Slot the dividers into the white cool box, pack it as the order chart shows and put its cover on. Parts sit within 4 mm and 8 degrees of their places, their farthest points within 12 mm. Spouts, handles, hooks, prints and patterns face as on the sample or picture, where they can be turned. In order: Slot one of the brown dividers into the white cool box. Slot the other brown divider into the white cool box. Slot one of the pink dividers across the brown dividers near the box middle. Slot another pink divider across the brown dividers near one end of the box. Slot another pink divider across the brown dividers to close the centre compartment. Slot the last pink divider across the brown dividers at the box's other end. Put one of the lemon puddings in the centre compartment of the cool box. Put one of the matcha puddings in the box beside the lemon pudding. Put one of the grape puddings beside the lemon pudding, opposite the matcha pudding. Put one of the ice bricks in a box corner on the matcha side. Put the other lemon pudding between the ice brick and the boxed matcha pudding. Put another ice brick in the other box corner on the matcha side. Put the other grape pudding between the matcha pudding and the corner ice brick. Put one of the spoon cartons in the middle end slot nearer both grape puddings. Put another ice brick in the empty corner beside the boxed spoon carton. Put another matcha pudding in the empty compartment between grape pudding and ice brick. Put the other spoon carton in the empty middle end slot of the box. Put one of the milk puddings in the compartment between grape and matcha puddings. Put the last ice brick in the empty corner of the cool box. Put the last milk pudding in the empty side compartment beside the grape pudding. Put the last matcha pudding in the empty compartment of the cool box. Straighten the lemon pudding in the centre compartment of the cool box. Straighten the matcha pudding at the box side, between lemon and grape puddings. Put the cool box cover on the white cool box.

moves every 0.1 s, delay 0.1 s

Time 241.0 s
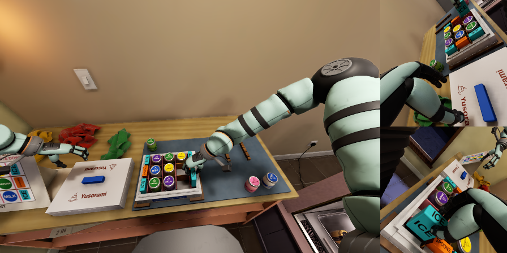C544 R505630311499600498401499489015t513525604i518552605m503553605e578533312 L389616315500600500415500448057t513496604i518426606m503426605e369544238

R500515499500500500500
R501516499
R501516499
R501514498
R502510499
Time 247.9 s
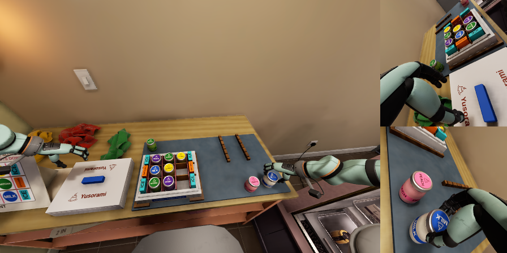C544 R594640314500600500428500569042t513512605i519566605m503567606e632538257 L389616315500600500415500448057t513496604i518426606m503426605e368544238

R495452498500498501500
R491450498500494500500
R481454498500487499500
R470460498500480500500
R462469498499475500500
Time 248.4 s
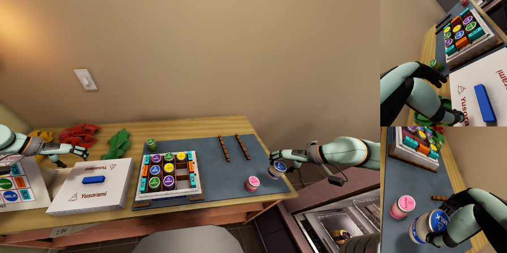C543 R590618314500600501421499562042t513512605i519566605m503567606e632535245 L389616315500600500415500448057t513496604i518426606m503426605e368544239

R457478499500472500500
R455487498500471501500
R454492497500470501500
R455495496500470501500
R456497496500471501500e485503547
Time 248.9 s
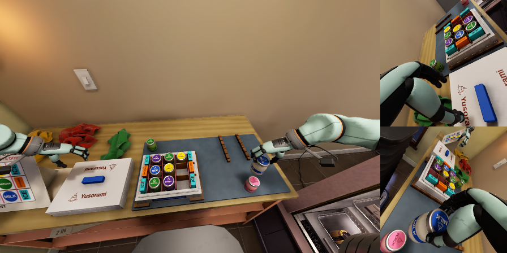C544 R567608313500600500401500514042t513512605i519566605m503567606e630534259 L389616315500600500415500448057t513496604i518426606m503426605e368544238

R456498497500472500500
R455498497500471500500
R455498497500471501500
R456498497500471501500
R456498497501471501500
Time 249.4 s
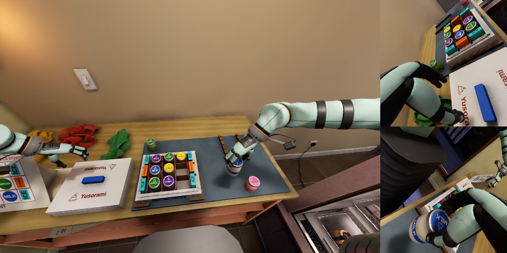C544 R542608311500600500409500459042t513512605i519566605m503567606e617535286 L389616315500600500415500448057t513496604i518426606m503426605e369544238

R456498496501471501500
R456498496500472500500
R456498497500472500500
R457498497501471501500
R457500497501471501500
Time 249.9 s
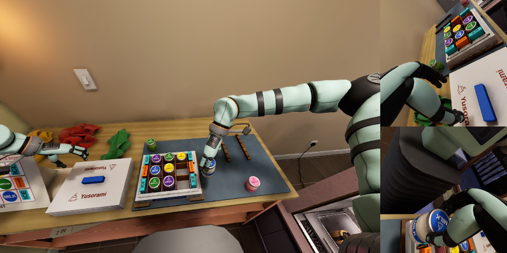C544 R517608310500600499445499417042t513512605i519566605m503567606e591538308 L389616315500600500415500448057t513496604i518426606m503426605e369544238

R457507496500472500500
R461515496500474500500
R473526497501482501500
R487533498501491501500
R497528499501496501500
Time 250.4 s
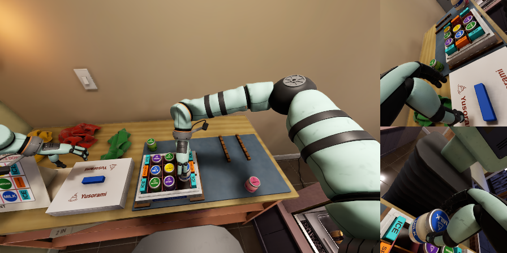C544 R496615309500600499491499400042t513512605i519566605m503567606e561544317 L389616315500600500415500448057t513496604i518426606m503426605e370544238

R502518499
R502508499t503523495i498485497
hold
hold
R501498499
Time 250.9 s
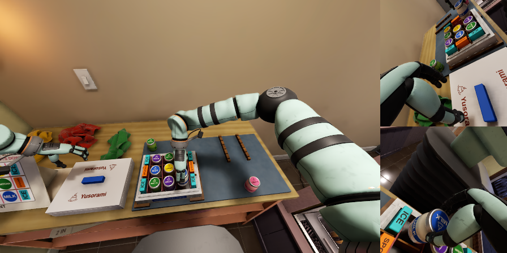C544 R494625308499600500494500400042t514512605i518566605m503566606e557550317 L389616314500600500415500448057t513496604i518426606m503426605e369544238

hold
hold
R503498499t500523495
R503498499
hold
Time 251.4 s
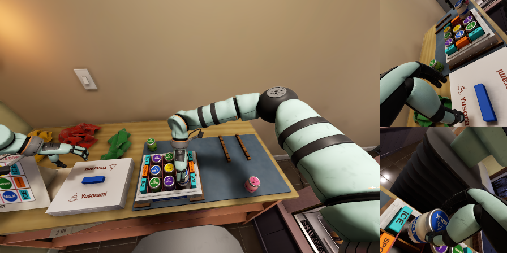C544 R495625309499600500494500400042t515512605i518566605m503566606e557550317 L389616315500600500415500448057t513496604i518426606m503426605e369544238

hold
R501500498
R501502497
R501503497500500499500
R501504498
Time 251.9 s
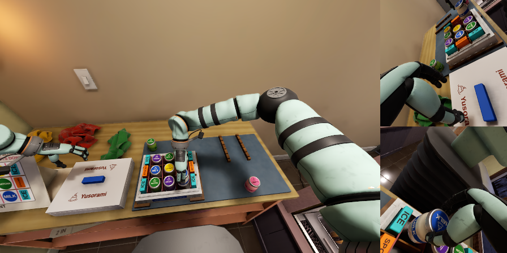C544 R495626308499600500494500400042t514512605i518566605m503566606e557551317 L389616315500600500415500448057t513496604i518426606m503426605e369544238

R501506498t499523495
R501509499
R501512499
R501514499
R502515499
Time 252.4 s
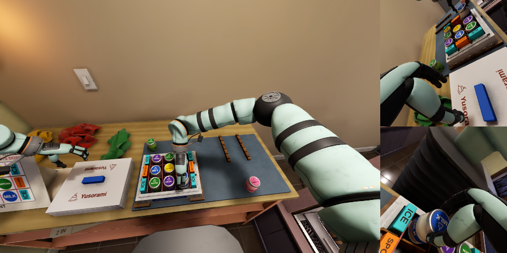C544 R495631308500600500494500400042t513512605i518566605m503566606e556554317 L389616315500600500415500448057t513496604i518426606m503426605e369544238

R502516499
R501513499
R501509499
R501506499
R501504499
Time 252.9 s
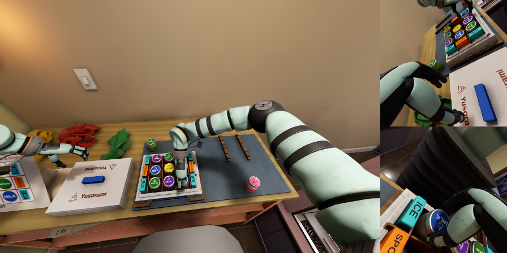C544 R495640308500600500494500400042t512512605i518566605m503566606e554561317 L389616315500600500415500448057t513496604i518426606m503426605e369544238

R501502499
hold
R501500499
hold
hold
Rt501517497i500489498m500493498 L507494505500499500500
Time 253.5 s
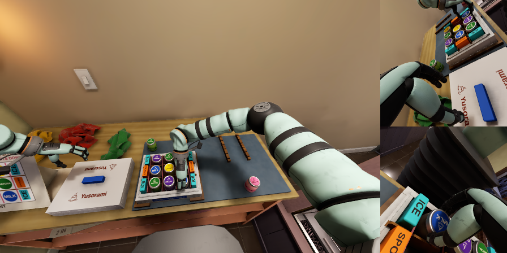C544 R495641308500600500494500400042t512512605i518566605m503566606e554561317 L389616315500600500415500448057t513496604i518426606m503426605e369544238

Rt500506500i500496500m500497500 L515491512500498500500
Rt500499500i500501500m500501500 L525493520500496500500
R502499499t500499500i500502500m500502500 L534496527500493500500
Rt500499500i500502500m500502500 L539498531501492500500
R501497499t500498500i500502500m500503500 L540498533501493500500e509505532
